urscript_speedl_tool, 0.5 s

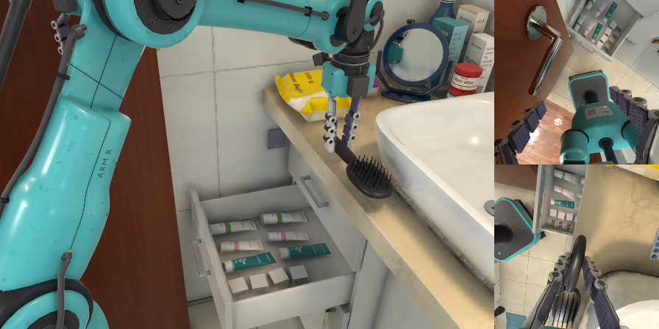R 183 451 734, 0 100 0, 95 0 31, 23. L -281 315 762, 0 100 0, 88 0 -48, 116. Camera 1349, 0 57 82, 100 0 0

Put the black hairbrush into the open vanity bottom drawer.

speedl(in_tool([0.070, -0.087, -0.003, 0.00, 0.02, 0.00]), a=5) # right
rq_move(254) # right
speedl(in_tool([-0.012, -0.010, -0.031, 0.00, 0.00, 0.00]), a=5) # left
rq_move(0) # left
